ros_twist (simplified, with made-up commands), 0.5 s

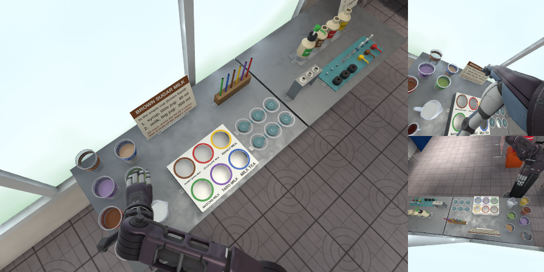R 484 -102 523, 0 0 -100, 100 0 0, 81, tips 12 -31 89, 18 110 90, 3 111 91, -11 111 88, -26 105 69. Base. Camera 361 -233 1186, 36 -13 -93, -29 -96 2

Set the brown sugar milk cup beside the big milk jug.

twist: {linear: {x: -0.001, y: 0.001, z: 0.000}, angular: {x: 0.00, y: 0.00, z: 0.00}}
gripper: {position: 0.081}
thumb: {thumb_x: 0.000, thumb_y: 0.000, thumb_z: 0.000}
index: {index_x: 0.000, index_y: 0.000, index_z: 0.000}
middle: {middle_x: 0.000, middle_y: 0.000, middle_z: 0.000}
ring: {ring_x: 0.000, ring_y: 0.000, ring_z: 0.000}
little: {little_x: 0.000, little_y: 0.000, little_z: 0.000}
cmd_vel: {linear: {x: -0.081, y: 0.212}, angular: {z: -0.074}}
